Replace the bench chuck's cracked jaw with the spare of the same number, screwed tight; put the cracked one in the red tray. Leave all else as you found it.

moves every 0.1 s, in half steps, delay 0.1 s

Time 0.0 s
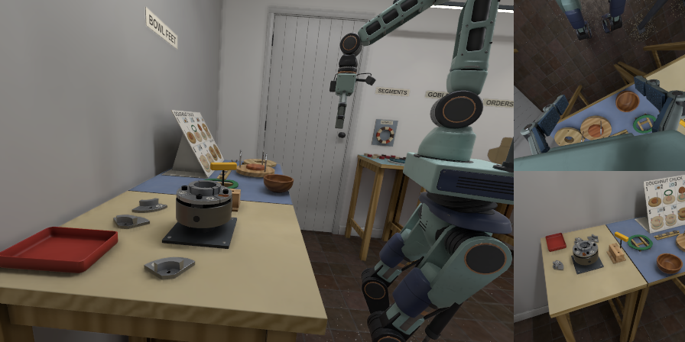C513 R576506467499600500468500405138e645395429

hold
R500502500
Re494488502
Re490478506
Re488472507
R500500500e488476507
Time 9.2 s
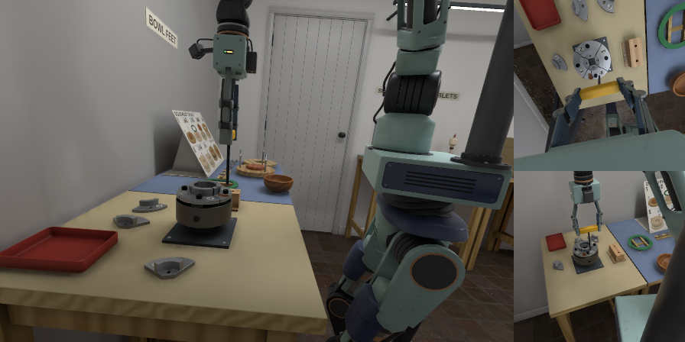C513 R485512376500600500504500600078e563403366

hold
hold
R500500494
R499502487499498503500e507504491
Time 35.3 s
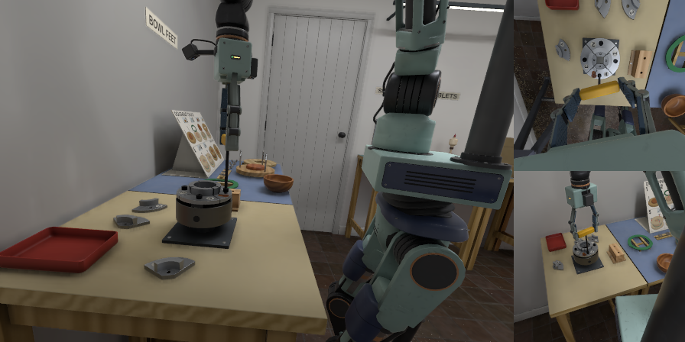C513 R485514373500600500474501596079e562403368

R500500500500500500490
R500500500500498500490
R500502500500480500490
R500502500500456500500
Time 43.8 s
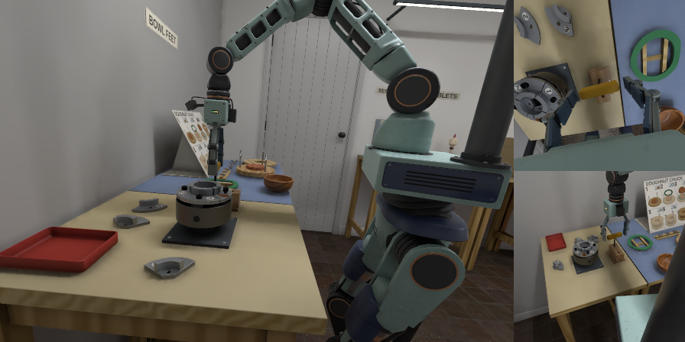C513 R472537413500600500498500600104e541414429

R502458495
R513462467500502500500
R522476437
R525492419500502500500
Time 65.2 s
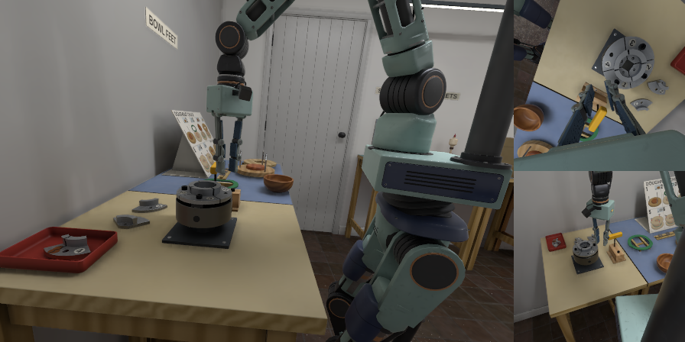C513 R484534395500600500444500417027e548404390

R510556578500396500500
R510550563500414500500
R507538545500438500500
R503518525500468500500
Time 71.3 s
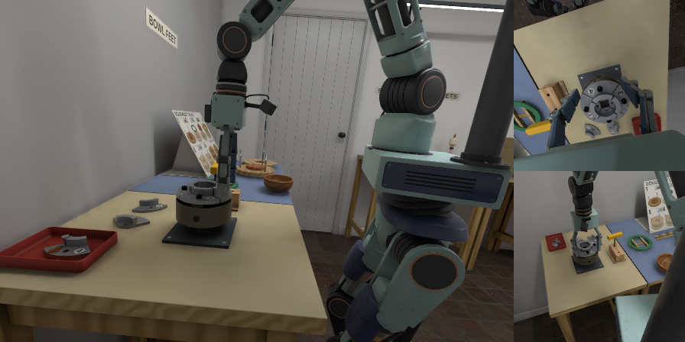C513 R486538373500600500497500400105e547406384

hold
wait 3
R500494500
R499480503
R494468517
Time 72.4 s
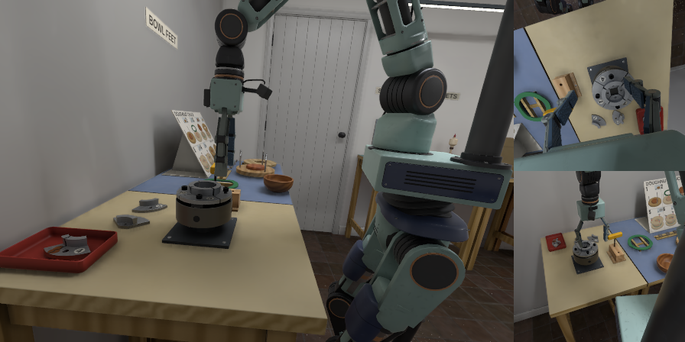C513 R481529386500600500498500400104e549403391

R470498587500496500500
R472502585501496502500
R470504587500496500500
R472506576
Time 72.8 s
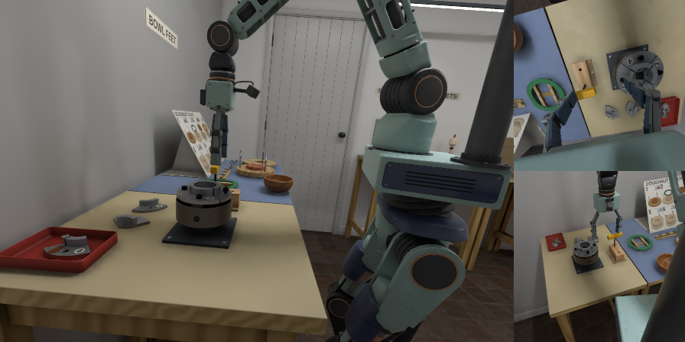C513 R475529405500600499501499400104e544406398

R480506558502498499500
R489504532503498501500
R496500512
hold
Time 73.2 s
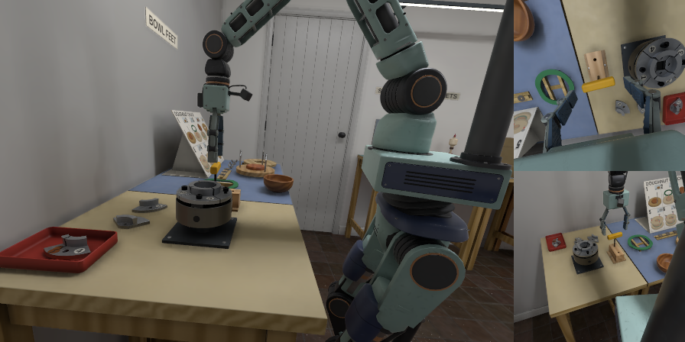C513 R472530413500600500503500400104e542408401

hold
hold
R500512500
R501522502
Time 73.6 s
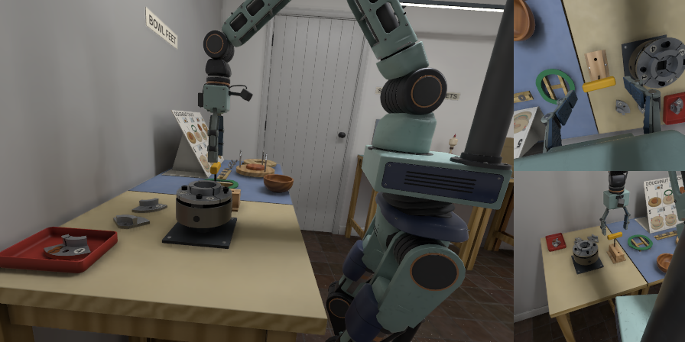C513 R472531413500600500503500400104e541408401

R500532500
R500534500
R500530500500498500500
R500522500
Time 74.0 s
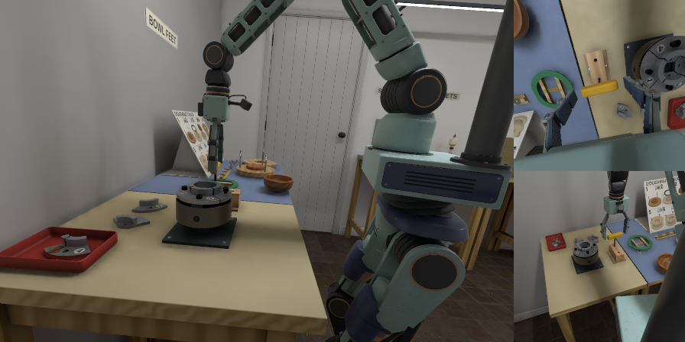C513 R472538413500600500503500400104e538411401

R499512498
hold
hold
hold
R500500500500500500460
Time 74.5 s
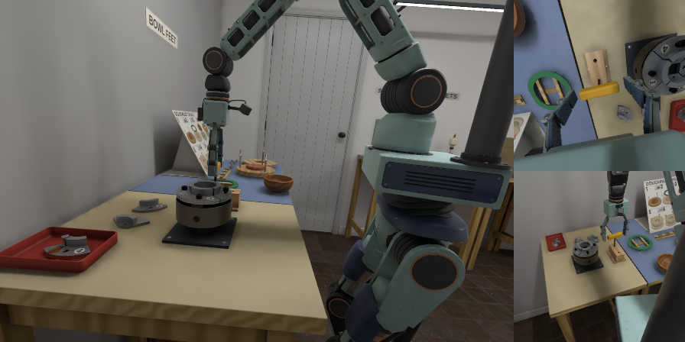C513 R472539413500600500503500400104e537411401

R500500500500500500460
R500500500500500500460
R500500500500500500460
R500500500500500500460
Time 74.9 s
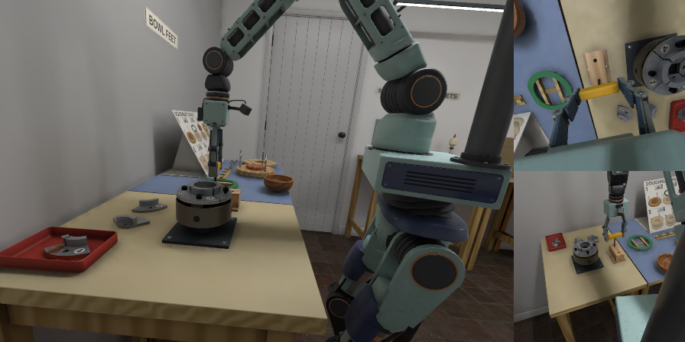C513 R472539413500600500503500400079e537411401

R500500500500500500490
R500496500500500500490
R500476500500500500490
R500450500
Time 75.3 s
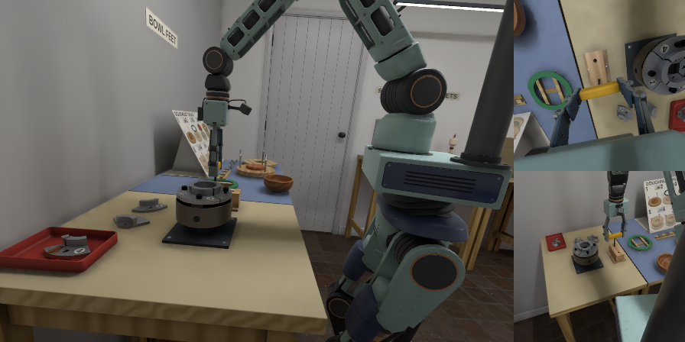C513 R472537413500600500503500400078e538410401

R500420500
R501404497500492500500
R508414477500460500500
R516438455500424500500
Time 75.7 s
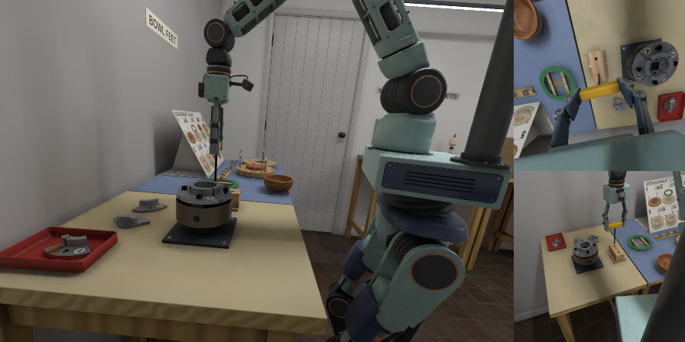C513 R473519411500600500516500401078e548404401

R521458440500402500500
R522472437499396498500
R523476439499394498500
R521478440499396498500
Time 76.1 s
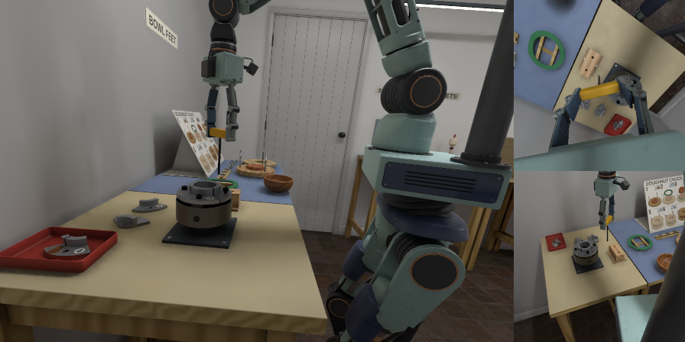C513 R477512398500600500580500440078e555400401

R522482437497394499500
R522488437498394501500
R520494438498396501500
R519498441500400500500
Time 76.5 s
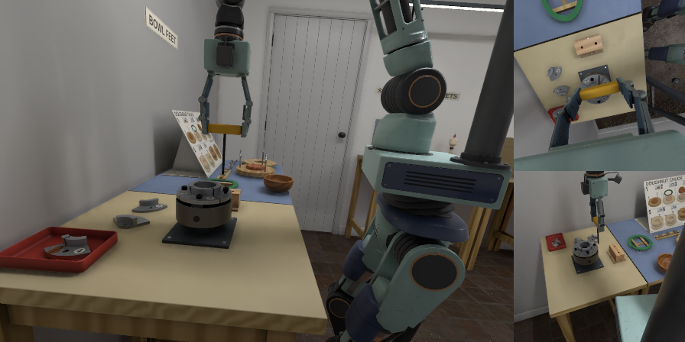C513 R482509384500600500599500516078e558398401

R517508450499416498500
R512514465497442499500
R506510483497468499500
hold
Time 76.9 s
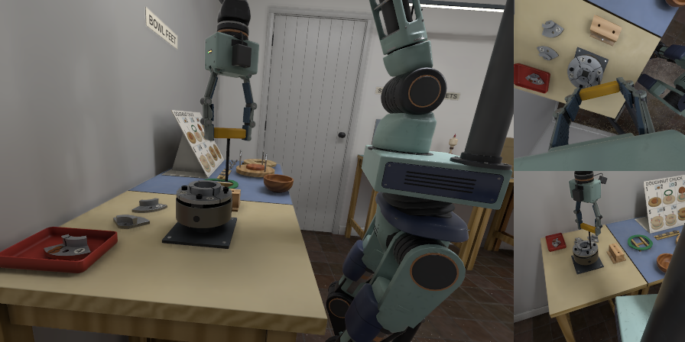C513 R485511376500600500581500559078e557398401

hold
hold
hold
R501500491
R502502484
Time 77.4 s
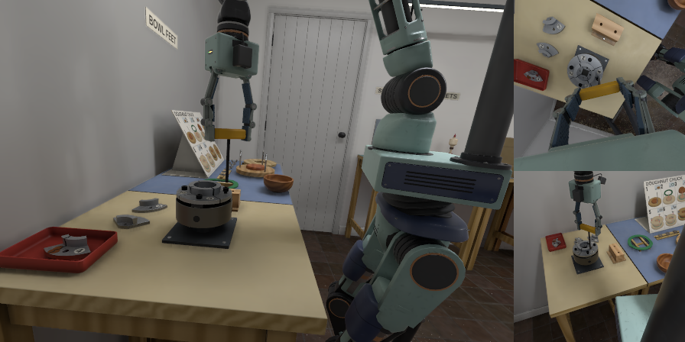C513 R485511376500600499581500559078e557398401

R500504485501498502500
R500506489e497500488
R501508493
R500508496
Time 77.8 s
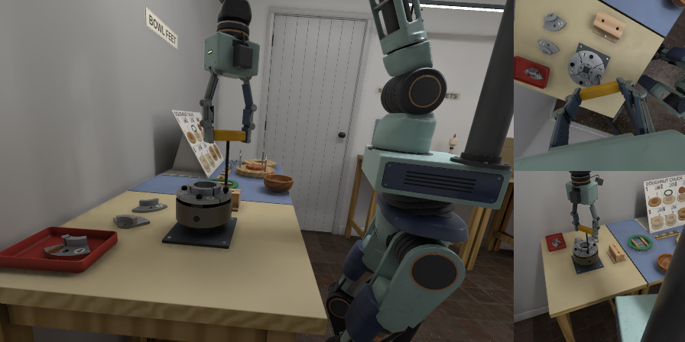C513 R485512373500600500580500560078e557398399

R500506500
R500504500
R500502500
hold
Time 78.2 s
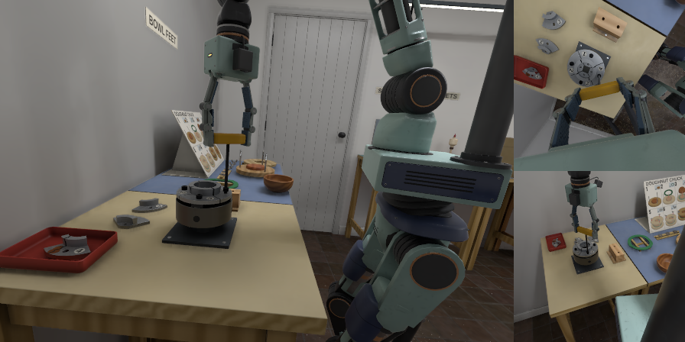C513 R485513372500600500580500560078e556399399

hold
R500502500500524500500
R500502500500552500500
R500502500500580500500
R500500500502598499500
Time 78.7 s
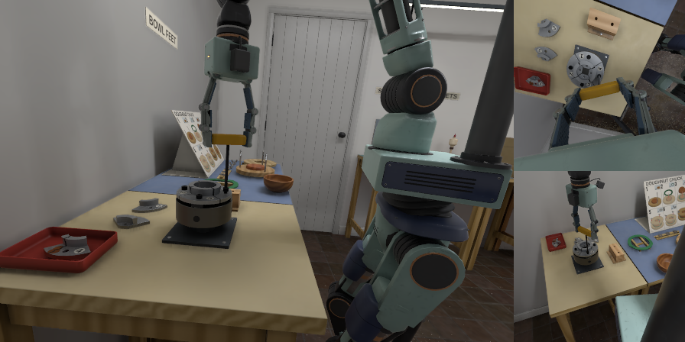C513 R485514373500600499593500537078e556399397

R500500500502610499500
R500500500502610499500
R500502500503612501500
R500502500503614501500
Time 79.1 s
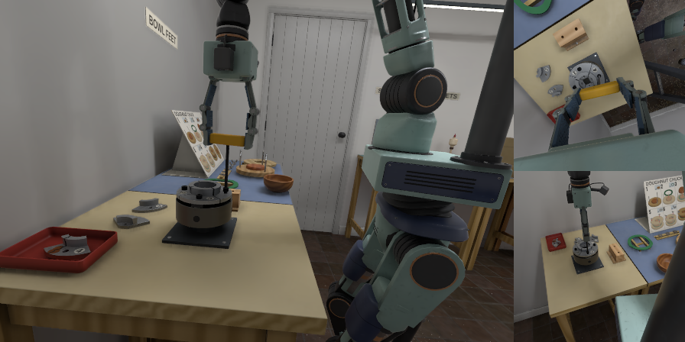C513 R485514372500600500590500457078e557399394

R500502500500612500500
R498502501500612500500
R500502500502612499500
R500502500502612499500
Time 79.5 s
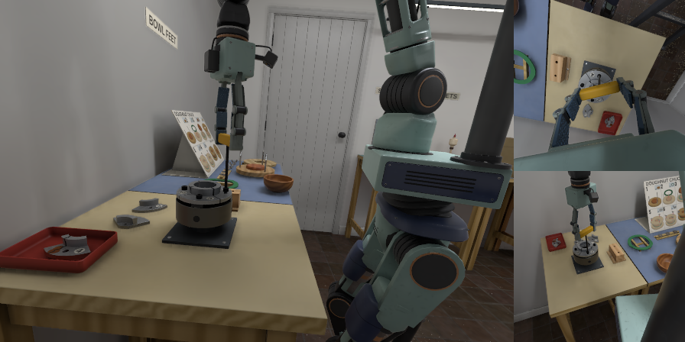C513 R485514372500600499527499404078e558399390

R500502500502614499500
R500502500502612499500
R500502500502614499500
R500502500503610501500e506504476
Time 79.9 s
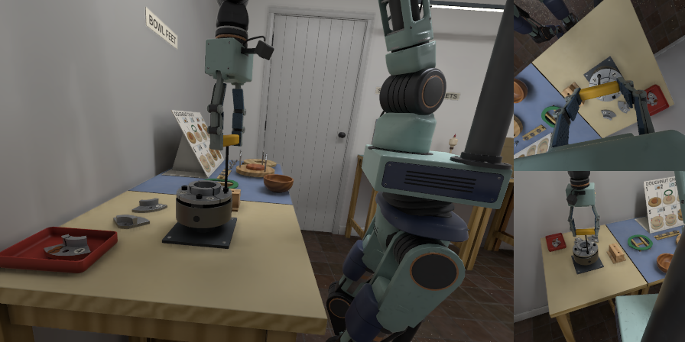C513 R485514372500600500445500416078e558399386

R501502502501612502500
R501502502500612500500
R498502501502612499500
R500502500502612499500
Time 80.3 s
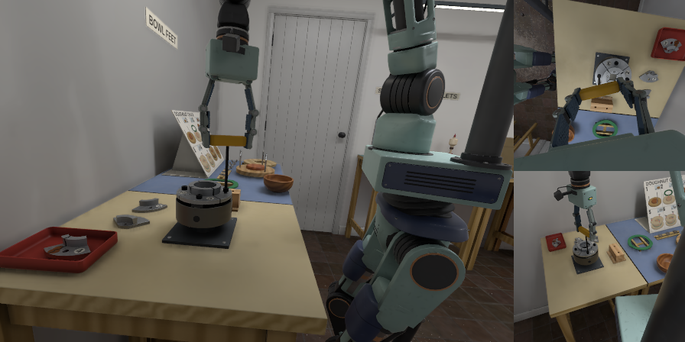C513 R485514373500600499401500486078e560400382

R500502500502614499500
R501502502500614500500
R500502500502612499500e505506470
R500502500502606499500
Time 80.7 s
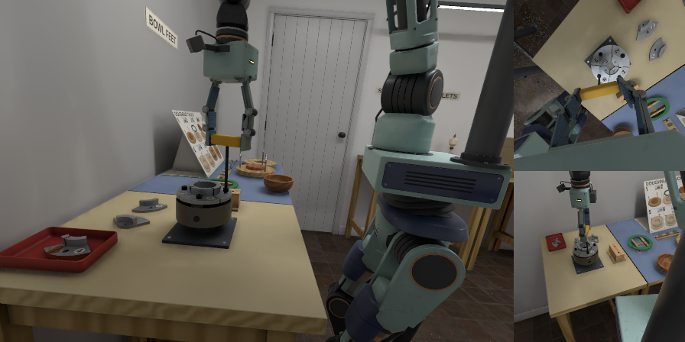C513 R485514373500600499425500566078e561400377

R500502500502588499500
R500502500502562499500
R500502500500534500500
hold
